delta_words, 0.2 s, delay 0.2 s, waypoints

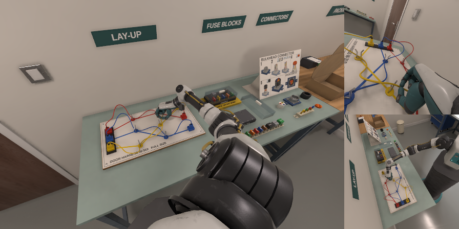R -71 635 582, -31 93 -20, -94 -26 22, 0, tips 18 37 107, 19 51 108, 6 45 63, -10 43 56, -22 42 51. Base. Head -52 45. Camera 680, 0 72 70, 100 0 0

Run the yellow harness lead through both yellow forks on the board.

R down 29 away 2 tipaway 0 open 1t501508496i502492495m500500500r500500500l500500500 B499500500 E501500
